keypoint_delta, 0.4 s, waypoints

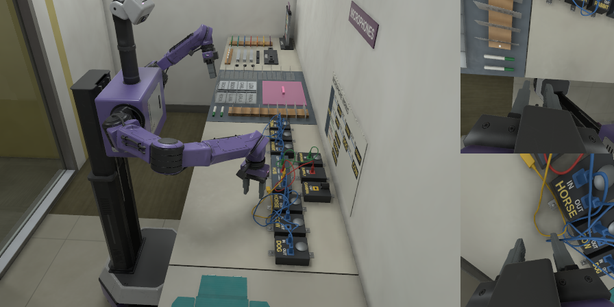R 86 856 1065, 0 100 0, 90 0 -43, 50. L -89 687 1811, 19 96 -23, -12 -21 -97, 28. Base. Camera 951, 0 54 84, 100 0 0

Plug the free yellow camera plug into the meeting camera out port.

R498537504496501487506500513 L500500500 B500500500
